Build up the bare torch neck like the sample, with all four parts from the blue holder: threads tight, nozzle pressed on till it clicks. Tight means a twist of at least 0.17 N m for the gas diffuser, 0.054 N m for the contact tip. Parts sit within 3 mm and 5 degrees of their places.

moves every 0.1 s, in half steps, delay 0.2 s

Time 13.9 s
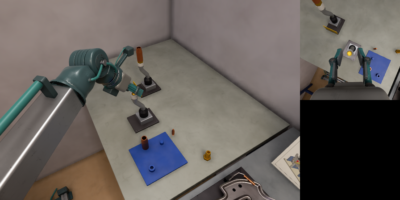C545 R480610374532582547582499443044e453567324

R604516431478514515494
R606526429478514517500
R606530429480514517504
R606536431480514519500
R604540431480514519500
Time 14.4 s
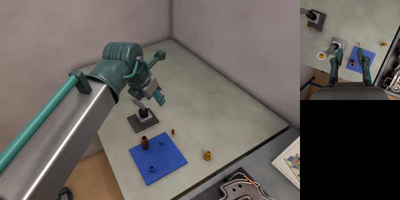C545 R501611361527591531577499436040e473563321

R601546433480514519500
R599550434480514519500
R595556436480512519503
R593564438482512520497
R584574443482510520500
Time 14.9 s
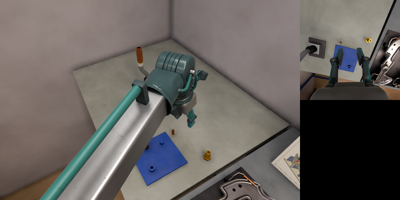C545 R523621346516598515570500428040e499567316

R575578451484510518493
R554578463486506516500
R537572475490504513500
R518558486493502509500
R509542493
